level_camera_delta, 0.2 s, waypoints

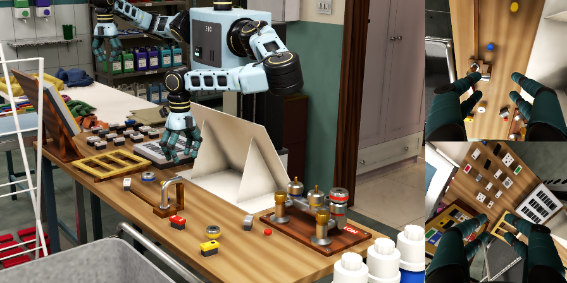R -401 329 2069, 0 100 0, 97 0 -26, 27, tips 19 -22 131, 19 22 131, -19 22 131, -19 -22 131. L -95 523 1500, 1 100 0, 75 0 66, 49, tips 18 33 131, 19 -32 131, -19 -33 131, -19 32 131. Base. Camera 684, 0 31 95, 100 1 0

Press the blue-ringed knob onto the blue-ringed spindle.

R500500500500500499500t500500500i500500500m500500500r500500500 L437537586500500501499t500500500i500501500m500500500r500501501 B500500500
